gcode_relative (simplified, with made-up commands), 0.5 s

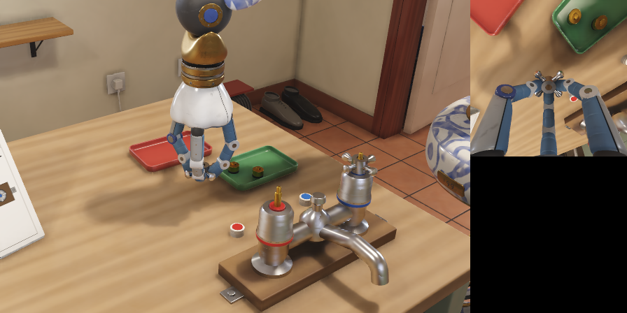R 620 -95 63, 0 0 -100, -44 90 0, 13, tips 0 -19 146, 16 10 146, -4 3 145. Camera 970 632 556, -42 -76 -50, -88 47 4

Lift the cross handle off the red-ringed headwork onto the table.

G91 G1 X1.8 Y-27.5 Z-42.2 A0.1 B0.1 C-0.2 S0.0
